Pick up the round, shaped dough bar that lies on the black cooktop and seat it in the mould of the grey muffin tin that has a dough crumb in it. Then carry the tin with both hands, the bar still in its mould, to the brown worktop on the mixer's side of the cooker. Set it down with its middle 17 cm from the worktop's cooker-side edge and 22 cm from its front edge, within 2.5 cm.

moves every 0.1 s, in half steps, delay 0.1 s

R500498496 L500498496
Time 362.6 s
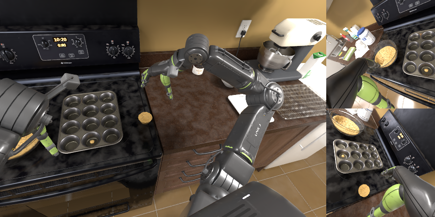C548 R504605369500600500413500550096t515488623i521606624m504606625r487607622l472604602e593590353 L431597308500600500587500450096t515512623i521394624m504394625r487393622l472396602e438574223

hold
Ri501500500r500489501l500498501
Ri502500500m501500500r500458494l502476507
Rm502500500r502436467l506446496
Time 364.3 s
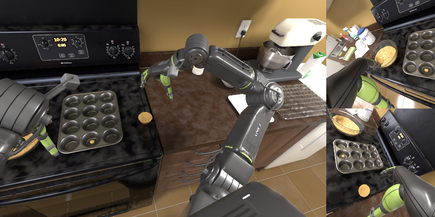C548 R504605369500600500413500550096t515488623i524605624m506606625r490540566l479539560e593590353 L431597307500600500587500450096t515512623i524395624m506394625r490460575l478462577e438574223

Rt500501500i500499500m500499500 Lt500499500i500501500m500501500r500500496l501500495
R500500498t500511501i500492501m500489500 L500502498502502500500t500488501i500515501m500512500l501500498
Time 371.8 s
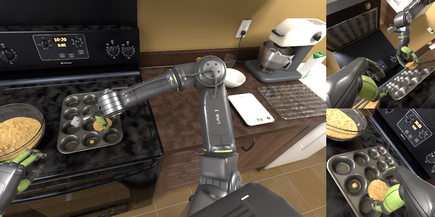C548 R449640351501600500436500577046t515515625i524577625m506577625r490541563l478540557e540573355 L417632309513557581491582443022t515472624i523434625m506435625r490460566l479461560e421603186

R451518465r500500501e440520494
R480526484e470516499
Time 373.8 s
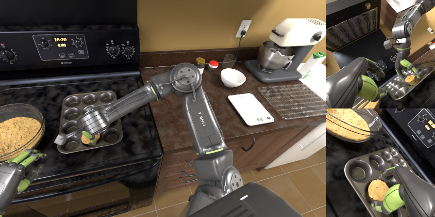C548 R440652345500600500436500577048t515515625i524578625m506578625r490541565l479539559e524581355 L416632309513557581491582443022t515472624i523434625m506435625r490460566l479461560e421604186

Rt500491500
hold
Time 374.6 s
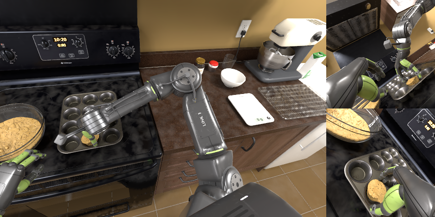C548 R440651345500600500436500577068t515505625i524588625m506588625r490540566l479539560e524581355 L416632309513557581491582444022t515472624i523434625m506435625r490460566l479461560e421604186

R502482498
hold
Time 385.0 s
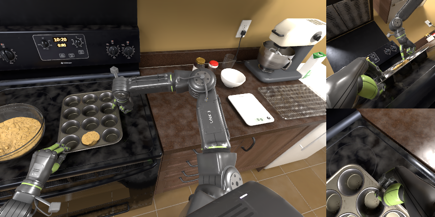C548 R455657392437578505567551554000t517540624i523555624m507552625r490540558l478541552e542591365 L419656332513558580491581443000t515462622i524447625m506448626r491460558l479460553e419621210

R502458498t501534481r500501499 L498456496r499499499
R502452498 L501454494
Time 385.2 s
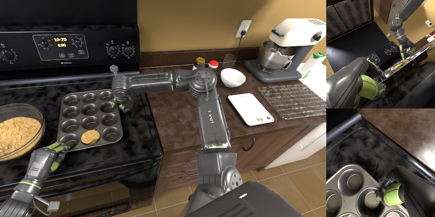C548 R455654392437578505567551554000t517540624i522555624m507552625r490541557l478541551e542590365 L419653332513558580491581442000t515462622i524447625m507448626r491459557l479459552e419619210

R500456498 L501456494
R500464498t500534481r500502499 L498462496m497520486r500498499
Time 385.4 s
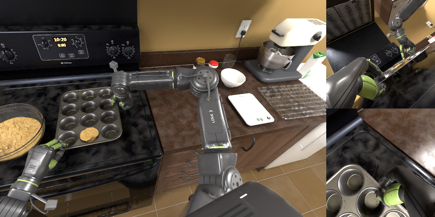C548 R455649392437578505567551554000t517540624i522555624m507552625r490542556l478541551e543588364 L419648332513558580491581443000t515462622i523447625m507448626r490459557l478459551e419616209

R502478498 L498476496
R502490498
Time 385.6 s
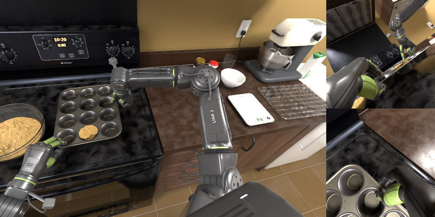C548 R455645392437578505567551554000t517540624i522555624m507552625r490542556l478541551e543587364 L419645332513558580491581443000t515462622i523447625m507448626r490458556l478459551e419614209

hold
hold
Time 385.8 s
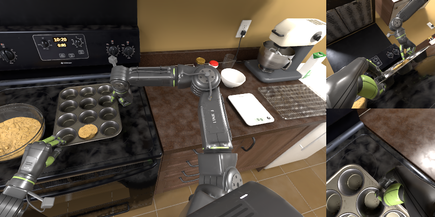C548 R455645392437578505567551554000t517540624i522555624m507552625r490543556l478541551e543587364 L419644332513558580491581443000t515462622i523447625m507448626r490457556l478458551e419613209

R520496500 L514496499502502500500
R540496504500502502500 L534496505
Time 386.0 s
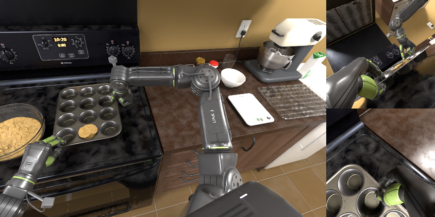C548 R455645392437578505567551554000t517540624i522555624m507552625r490543556l478541551e543587364 L419644332513558580491581443000t515462622i523447625m507448626r490457556l478458551e419613209

R565496511500504502500 L555496514502504500500
R585496513502506500500 L570494519502506500500
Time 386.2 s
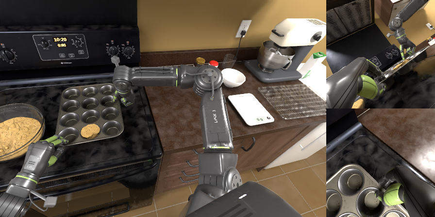C548 R459644393437578505567551554000t517540624i522555624m507552625r490543556l478541551e547587364 L422644333514558580491581443000t515462622i523447625m507448626r490457556l478458551e419614209

R595496514502508500500t499534481i499488495 L578494522502506500500
R597498514500508500500 L582496522502508500500t504471486i496519491
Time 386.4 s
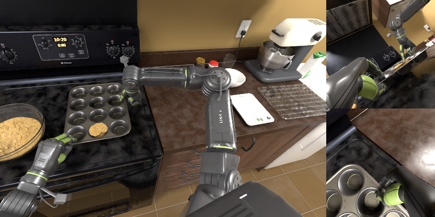C548 R468644394437577506568551552000t517540624i522555624m507552625r490543556l478541551e556589365 L430644336516558580489581443000t515462622i523447625m507448626r490457556l478458551e419617211

R595498514500506498500 L582496522502508500500e507566527
R593496515500506498500 L580494522502508500500m497521485e512584523
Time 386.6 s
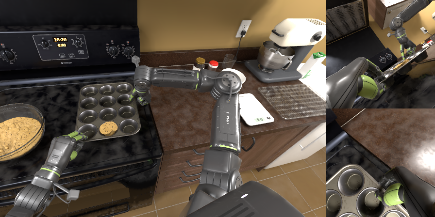C548 R479645396437577508570552550000t516540624i523555624m507552625r490543556l478541551e566593366 L439644339518558579488581443000t515462622i523447625m507448626r490457556l478458551e420621213

R595496514502508500500t498534481i498489496 L582494522502508500500
R595498514502508500500 L580494524504506500500
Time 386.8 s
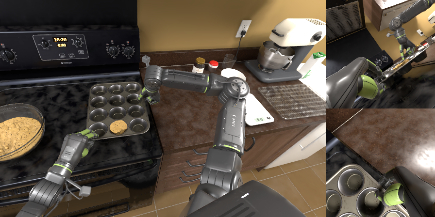C548 R489644398437577510571551548000t516540624i523555624m507552625r490543556l478541551e575599366 L448644341520559578486581443000t515462622i524447625m507448626r490457556l478458551e421630216

R595498514500506498500 L580494524504506500500e528564543
R595498514500506498500 L580494524502506500500e530546545
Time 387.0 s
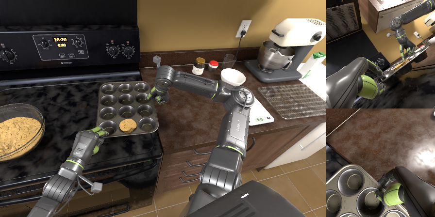C548 R500645400437577512572552546000t516540624i523555624m507552625r490543556l478541551e583610365 L457644345522558578485581444000t515462622i524447625m507448626r490457556l478458551e423639220

R593496513500506498500 L580494524502508500500
R593496513500508498500e526592477 L582496522504508500500
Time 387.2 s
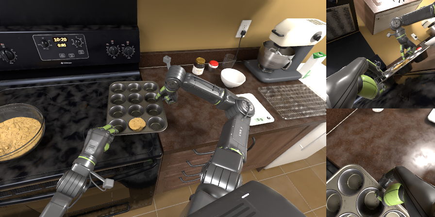C548 R510645402438577513573552545000t516540624i523555624m507552625r490543556l478541551e588622363 L466644348524559578483581444000t515462622i524447625m507448626r490457556l478458551e426644225

R595498514502508498500e525574472 L580496524504506500500
R597496514502506498500e533552467 L582494524502508500500
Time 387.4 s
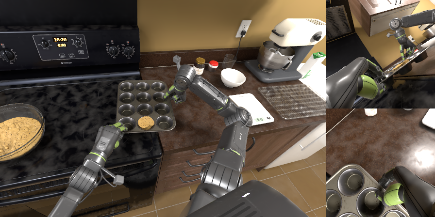C548 R520645404438577514574552542000t516540624i523555624m507552625r490543556l478541551e591633361 L475644351526558577482581445000t515462622i524447625m507448626r490457556l478458551e430647230

R597494514502506498500e540528466 L582494524502508500500
R597496514500508498500e544516464 L582496524502506498500e543516553
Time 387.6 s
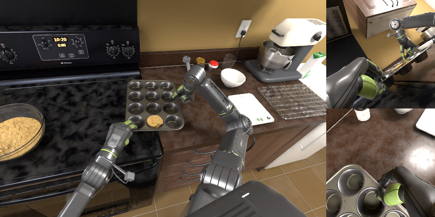C548 R530645406438577516575552541000t516540624i523555625m507552625r490543556l478541551e594639357 L484644354528558576480581445000t515462622i524447625m507448626r490457556l478458551e434650235

R597496514500508498500e542512464 L580496524502506498500e541504552
R595494514502506498500e538510464 L580494524502508500500e543500551
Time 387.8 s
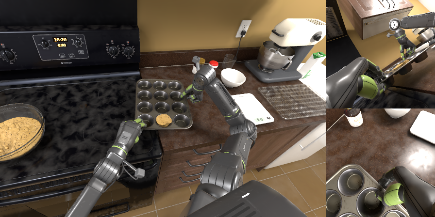C548 R541645408439577518577552538000t516540624i523555624m507552625r490543556l478541551e599641353 L493644357530558575479581445000t515462622i524447625m507448626r490457556l478458551e439652241

R593496513502506498500e538504462 L578498524502506500500e549506549
R587500513502506498500t497533481e536500465 L574500524502506500500e552510543
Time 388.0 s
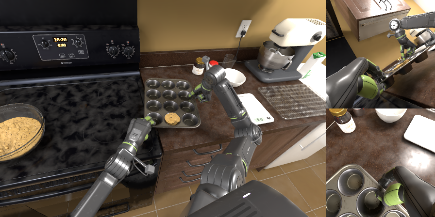C548 R552645410439577519577552537000t516540624i523555624m507552625r490543556l478541551e603642349 L502644360532558574478581446000t515462622i525447625m507448626r490457556l478458551e443652246

R569510509502506498500e527508471 L558510518i495518491m497522484e545514533
R548518505 L539518510504504500500e534518520
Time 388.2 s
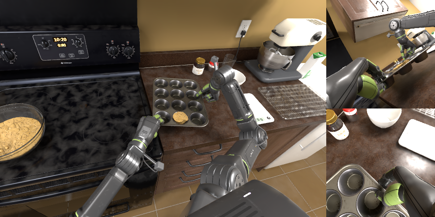C548 R561645412440577521578551535000t516540624i523555625m507552625r490543556l478541551e607642345 L511644363534559574476581447000t515462622i524447625m507448626r490457556l478458551e449653251

R528522501500502498500 L520524504e525520509
R514524499 L508526501t505472486i497519490
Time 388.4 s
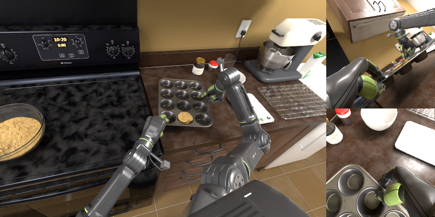C548 R567648413440577522579551534000t516540623i523555625m507552625r490543556l478541551e609644343 L516646365535558573475581447000t515462622i522447625m507448626r490457556l478458551e452654253

R506526499 L502526498
R502526498 L500526498
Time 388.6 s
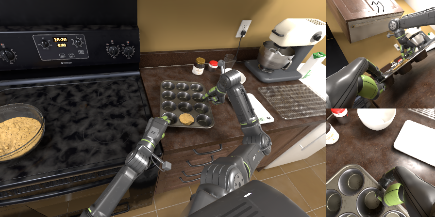C548 R569651413441578522579551533000t516540623i523555624m507552625r490543556l478541551e610645341 L517650366535558574475581448000t515462622i522447625m507448626r490457556l478458551e454657254

R500524498 L498526496i495518491m497522483
R500522498 L498522496
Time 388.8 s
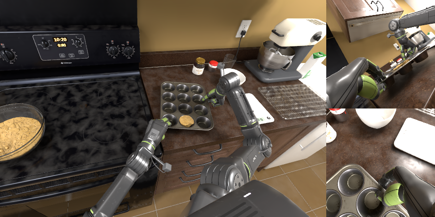C548 R569654413441578522579551533000t516540623i523555625m507552625r490543556l478541551e611647339 L518653366535558574475581448000t515462622i525447625m507448626r490457556l478458551e455659253

R500512498 L498512496
L498502496
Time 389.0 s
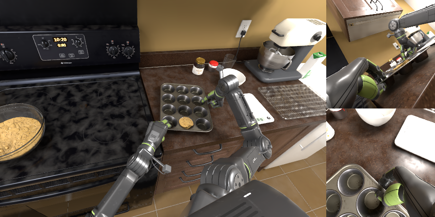C548 R569657413441577522579551533000t516540623i523555625m507552625r490543556l478541551e611648338 L518656366535558574475581448000t515462622i525447625m507448625r490457556l478458551e456660252

hold
hold
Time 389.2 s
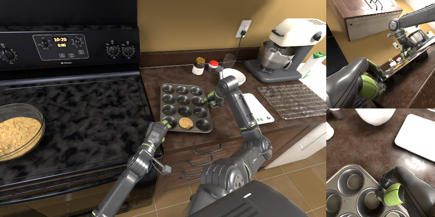C548 R569657413441577522579551533000t516540623i523555624m507552625r490543556l478541551e611648338 L518656366535558574475581448000t515462622i525447625m507448625r490457556l478458551e456661252

R498502498t496534481i499489495 L496500498
R498506498t498526488i499492497m498487493 L496504498t503478491i495513494m498517488
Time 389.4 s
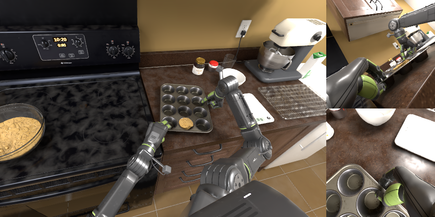C548 R569657413441577522579551533000t516540623i523555624m507552625r490543556l478541551e611648338 L518657366535558574475581448000t515462622i525447625m507448625r490457556l478458551e456661252

Rt498509497i500497499m499495498 Lt501492498i498504499m499506497
Rt500499500i499502501m500501501 Lt500501500i500499500m500499500
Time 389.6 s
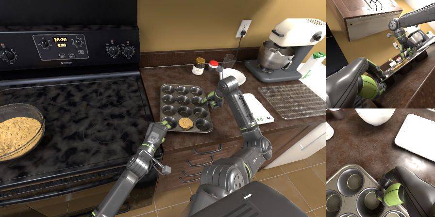C548 R569658413441577523579551533000t516539624i523554624m508552624r490543556l478541551e611648338 L518657365535558574475582448000t515462622i525447625m506448625r490457556l478458551e456661252

R498504500t500498499i500504500m499504500 Lt500504500i501497500m500497500
Rt500496499i500506500m500507500 Lt500505500i501496499m500496499
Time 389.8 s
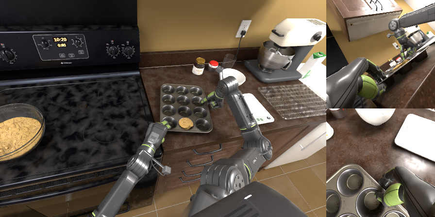C548 R569658413441577522579551533002t516537624i523555625m507551625r490543556l478541551e611649338 L518657365535558574475582448003t515463623i525445626m507446626r490457556l478458551e456661252

Rt500490499i500511500m500515500r500498504l500499504 Lt500513501i501488499m500485499r500502504l500500503
Rt499489500i500508501m500514501l500499503 Lt500512501i499487499m500484498l500501503
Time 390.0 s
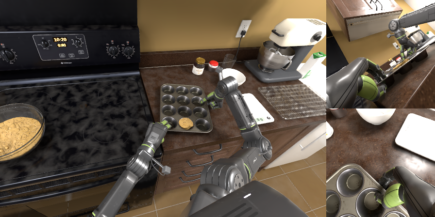C548 R569659413441578522579551533007t516534624i523559624m507554624r490543556l478541551e611649338 L517657366535558574475582448008t515466623i526443625m506443626r490457556l478458551e456661252

Rt499492501m500516502r500498507l501498506 Lt500506501i498492500m500489499r500502507l501502506
Rt499498501i501502501m499514503l500499503 Lt500501501m500498500r500500504l500502504
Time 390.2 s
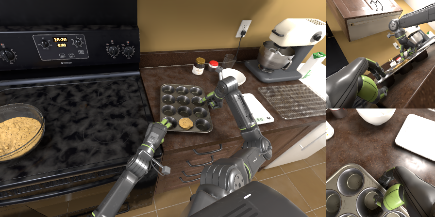C548 R569658413441578522579551534021t515527623i523565625m507560623r490541559l478540554e611649338 L517657365535557574475582448025t515473623i525433625m507431625r490459559l478459554e456661252

Rm499513503r500500503l500500503 Li499501501m500503501r500500504l500500503
Rm499513503r500500502l500500502 Lt499501502r500500502l500500502
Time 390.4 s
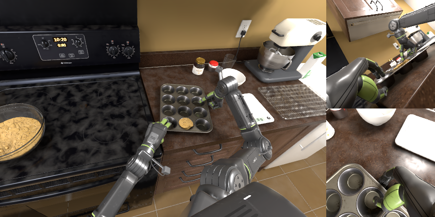C548 R569658413441578523579551534024t515525624i524566625m506562623r490541563l478539556e611648338 L517657365535557574475582448026t515472624i524432625m507431625r490459563l478461557e456661252

Rm499514503r500500502 Lr500501503
Rm499514504l501500502 L500500498r500500502
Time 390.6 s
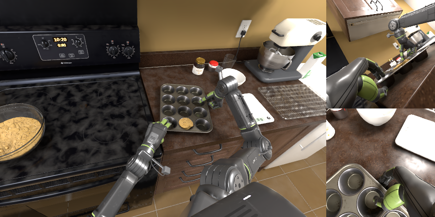C548 R569658413441578523579550534024t515526624i524567626m506563623r490541564l478540558e611648338 L517657365535557574475582448024t515472624i524433626m507433625r490459564l478460558e456661252

R512504499m499514504r500500502 L493498485t499503501r500500502l500500501
R520500498m500515505 L485496468t500504500
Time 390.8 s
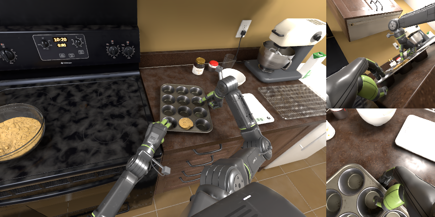C548 R569657413441578523579550534024t515526624i524567626m506564623r490541565l479539559e611648338 L517657365535557574475582448023t515471625i524433626m507433625r490460566l478461558e456661252

R521490496r500499501l500499501 L479494454
R517474496m500514504 L474488443
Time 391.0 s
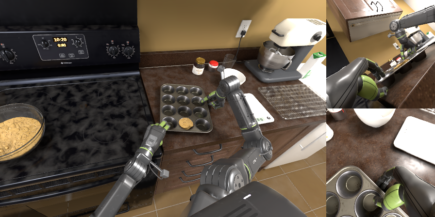C548 R572657413441578522579550534025t515526624i524567626m506567625r490541566l479540559e611648338 L515657361535557574475582448025t515473625i524433626m507433625r490459566l478460559e454662249

R507450491e499482512 L470474437
R493430487m500497499e496470522 L467460432t500499500
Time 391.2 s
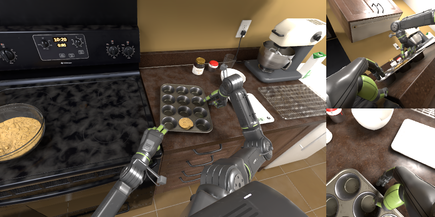C548 R574654413441578522579551533031t515526624i524567626m506578628r490540566l479539560e611648338 L512655354535557574475582448027t515475625i524433626m507433625r490459566l478460559e450664244

R483422486m501490498e493460527 L465450430
R477426486m501489498e502446520 L468448435
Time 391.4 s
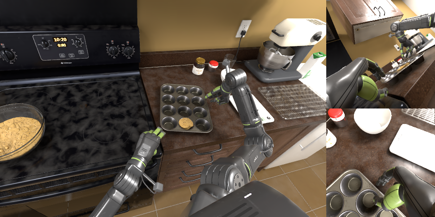C548 R573646411441578522579551533030t515526624i524567626m506576627r490540566l479539560e611645340 L509651347535557574475582448026t515475625i524433626m507433625r490459566l478460559e445664239

R479446488e507450511 L477458451
R483464492m500497499e503464508 L485472466498502500500
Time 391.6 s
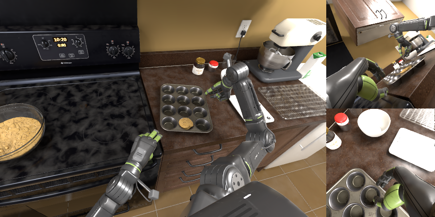C548 R570638410441578522580551533026t515526624i524567626m507569626r490540566l479539560e611639342 L505645340535557574475582448026t515474625i524433626m507433625r490459566l478460559e440662234

R490482497e504482500 L494484483
hold
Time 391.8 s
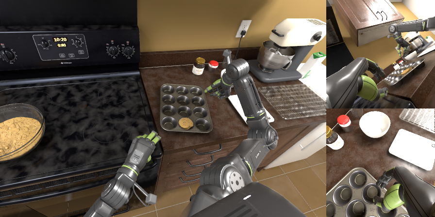C548 R569635409441578522580551533026t515526624i524567626m507567625r490540566l479539560e611635343 L504643337535558574475582448026t515474625i524433626m507433625r490459566l478460559e437659232

hold
hold
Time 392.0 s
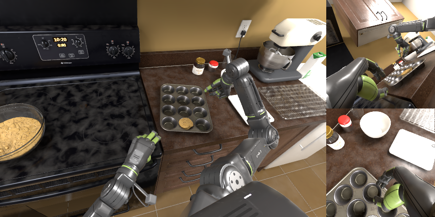C548 R569635409441578522579551533025t515526624i524567626m507567625r490540566l479539560e612634343 L504642337535558574475582448025t515474625i524433626m507433625r490459566l478460559e436659231

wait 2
L496498500
L494500499
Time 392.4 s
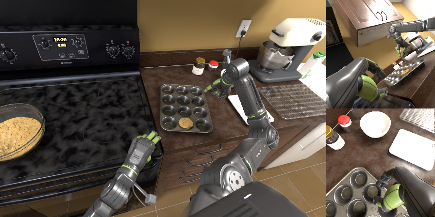C548 R569635409441578522579551533025t515526624i524567626m507567625r490540566l479539560e612634343 L504643337535558574475582448025t515474625i524433626m507433625r490459566l478460559e436659231

hold
hold
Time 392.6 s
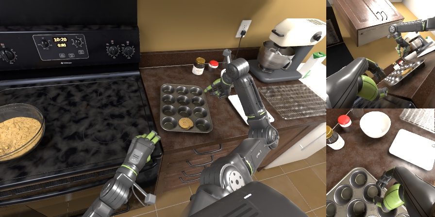C548 R569635409441578522579551533025t515526624i524567626m507567625r490540566l479539560e612634343 L504643337535558574475582448025t515474625i524433626m507433625r490459566l478460559e436658231

hold
hold
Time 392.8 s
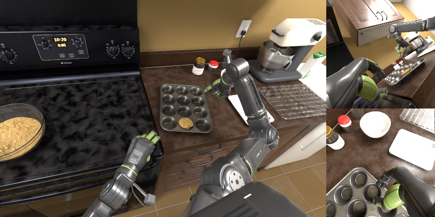C548 R569635409441578522579551533025t515526624i524567626m507567625r490540566l479539560e612634343 L504643337535558574475582448025t515474625i524433626m507433625r490459566l478460559e436658231

hold
hold
